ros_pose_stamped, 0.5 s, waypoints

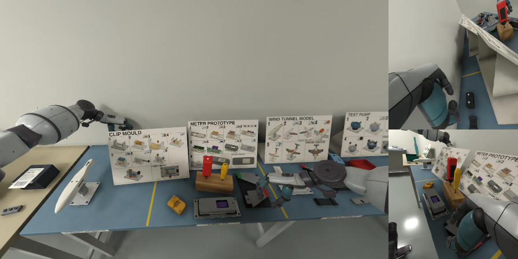R 389 -342 87, -30 30 -91, 71 71 0, 34, tips 21 31 153, 30 85 154, 6 86 154. L 805 426 145, 4 -12 -99, -40 91 -12, 6, tips 24 -39 133, 26 -77 135, 9 -54 93. Base. Camera 133 -3 689, 79 -3 -61, -4 -100 0
right_pose: {position: {x: 0.3889, y: -0.3419, z: 0.0874}, orientation: {x: -0.373, y: -0.902, z: -0.084, w: 0.200}}
right_gripper: {position: 0.0341}
right_thumb: {thumb_x: 0.0209, thumb_y: 0.0308, thumb_z: 0.1529}
right_index: {index_x: 0.0298, index_y: 0.0848, index_z: 0.1543}
right_middle: {middle_x: 0.0061, middle_y: 0.0858, middle_z: 0.1542}
left_pose: {position: {x: 0.8049, y: 0.4263, z: 0.1450}, orientation: {x: -0.208, y: 0.976, z: -0.061, w: 0.009}}
left_gripper: {position: 0.0061}
left_thumb: {thumb_x: 0.0243, thumb_y: -0.0391, thumb_z: 0.1330}
left_index: {index_x: 0.0264, index_y: -0.0772, index_z: 0.1350}
left_middle: {middle_x: 0.0087, middle_y: -0.0540, middle_z: 0.0931}
base: {forward: 0.0000, left: 0.0000, turn_left: 0.000}

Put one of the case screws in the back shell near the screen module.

right_pose: {position: {x: 0.3888, y: -0.3418, z: 0.0872}, orientation: {x: -0.373, y: -0.902, z: -0.084, w: 0.200}}
right_gripper: {position: 0.0342}
right_thumb: {thumb_x: 0.0211, thumb_y: 0.0308, thumb_z: 0.1530}
right_index: {index_x: 0.0298, index_y: 0.0847, index_z: 0.1543}
left_pose: {position: {x: 0.8118, y: 0.3906, z: 0.0539}, orientation: {x: -0.199, y: 0.978, z: -0.061, w: 0.012}}
left_gripper: {position: 0.0060}
left_thumb: {thumb_x: 0.0243, thumb_y: -0.0393, thumb_z: 0.1330}
left_index: {index_x: 0.0264, index_y: -0.0774, index_z: 0.1351}
left_middle: {middle_x: 0.0087, middle_y: -0.0539, middle_z: 0.0931}
